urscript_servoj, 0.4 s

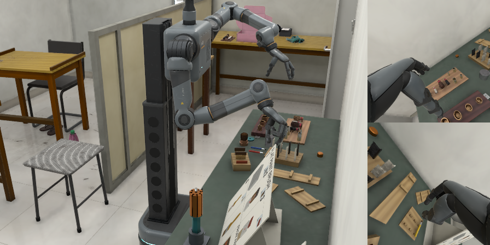R joints 2 12 -9 116 -22 -90 12, 499 -342 165, -13 -41 -90, 97 -24 -3, 6, tips 17 30 124, 25 62 125, 6 44 75, -13 40 67. L joints 60 100 -63 126 -99 43 -137, 472 192 285, -3 -16 -99, -98 18 0, 96, tips 17 13 122, 29 -106 123, 6 -107 125, -18 -107 121. Torso joints 719. Base. Camera 583 -1856 885, -27 88 -39, 96 29 -1
servoj([0.0319, 0.2165, -0.1645, 2.0238, -0.3838, -1.5775, 0.2136]) # right
rq_move(239) # right
set_thumb([0.017, 0.030, 0.124]) # right
set_index([0.025, 0.062, 0.125]) # right
set_middle([0.006, 0.044, 0.075]) # right
set_ring([-0.013, 0.040, 0.067]) # right
servoj([1.0450, 1.7512, -1.1040, 2.2070, -1.7284, 0.7457, -2.3904]) # left
rq_move(0) # left
set_thumb([0.017, 0.013, 0.122]) # left
set_index([0.029, -0.106, 0.123]) # left
set_middle([0.006, -0.107, 0.125]) # left
set_ring([-0.018, -0.107, 0.121]) # left
set_torso([0.719])
set_base([0.000, 0.000, 0.0000])

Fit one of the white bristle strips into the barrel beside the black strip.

servoj([0.1439, 0.2261, -0.3919, 1.8574, -0.4166, -1.5728, 0.4383]) # right
set_middle([0.006, 0.044, 0.076]) # right
set_ring([-0.013, 0.040, 0.068]) # right
servoj([1.0454, 1.7516, -1.1037, 2.2068, -1.7264, 0.7457, -2.3916]) # left
set_base([0.000, 0.000, 0.0003])
